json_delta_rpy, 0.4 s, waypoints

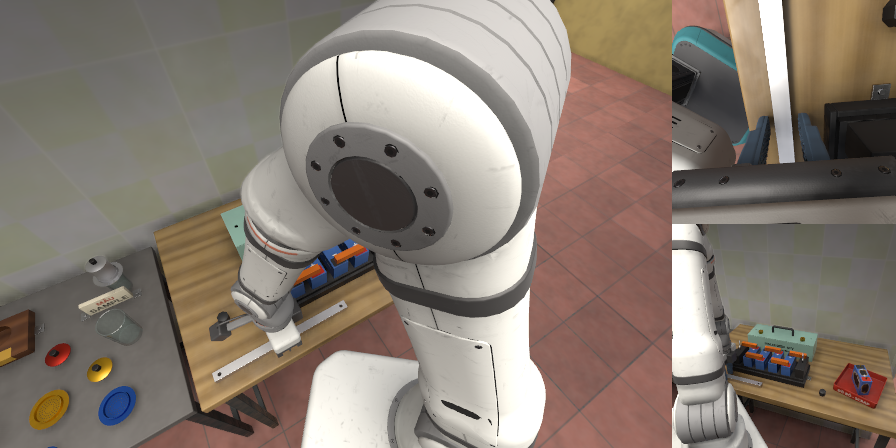R 182 295 772, 0 0 -100, 78 62 0, 30. Base. Head 8 53. Camera -3 161 1410, 60 9 -79, 14 -99 0

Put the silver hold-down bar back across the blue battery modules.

{"arm": {"position": {"x": -0.3, "y": -0.6, "z": -4.2}, "rotation": {"roll": 0.1, "pitch": -0.1, "yaw": 0.0}}, "base": {"forward": 0.2, "left": 0.0, "turn_left": 0.0}, "head": {"pan": -0.1, "tilt": -0.1}}
